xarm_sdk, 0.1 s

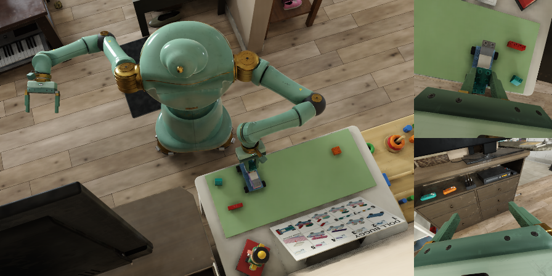R 182 -641 155, 93 -12 -36, -9 -99 10, 110. L 522 223 129, 37 9 -92, 22 -98 -1, 31. Base. Camera 937 5 1635, -35 3 -94, 11 99 -1
right.set_servo_cartesian([182.2, -640.8, 155.1, 164.4, -68.3, 9.3])
right.set_gripper_position(850)
left.set_servo_cartesian([521.6, 223.3, 128.6, -179.4, -22.5, 12.5])
left.set_gripper_position(238)
base.move(0.0, 0.0, 0.0)

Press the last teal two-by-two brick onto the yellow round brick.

right.set_servo_cartesian([182.2, -640.7, 155.1, 164.3, -68.3, 9.3])
left.set_servo_cartesian([520.9, 223.4, 121.2, -179.4, -22.5, 12.6])
left.set_gripper_position(161)
